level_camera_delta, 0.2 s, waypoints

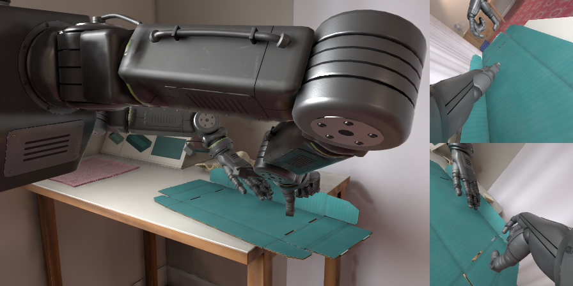R 158 278 731, 16 94 30, 44 -34 83, 25, tips 13 13 95, 14 65 94, 5 37 61, -8 34 55, -18 33 49. L 51 328 918, 5 100 6, -77 0 64, 25, tips 46 -87 62, 23 -121 81, 3 -129 85, -15 -121 82, -33 -103 72. Base. Camera 1082, 0 20 98, 100 1 0

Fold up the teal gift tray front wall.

R477514481500500500502t500497499i499502498r500500500l500501501 L501503504500510500499t500500500i501500501m500501500l500500499 B500500500
